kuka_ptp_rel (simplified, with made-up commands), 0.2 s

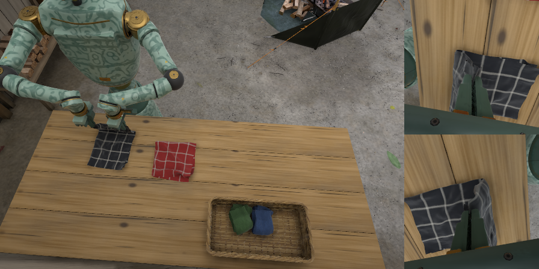R joints 91 11 -96 92 116 -100 24, 439 5 921, -4 0 -100, -100 4 4, 2. L joints 78 39 -80 107 115 -114 6, 446 163 921, -4 0 -100, 99 -14 -4, 3. Torso joints 328. Base. Camera 1001 564 1900, -48 -1 -88, -5 100 1

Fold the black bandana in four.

R: PTP_REL {A1 -1.42, A2 -0.85, A3 0.62, A4 -5.82, A5 -0.85, A6 0.17, A7 -4.25}
R: GRIP(1.2)
L: PTP_REL {A1 -0.73, A2 -2.89, A3 0.82, A4 -6.64, A5 -1.35, A6 0.42, A7 -4.89}
L: GRIP(4.7)
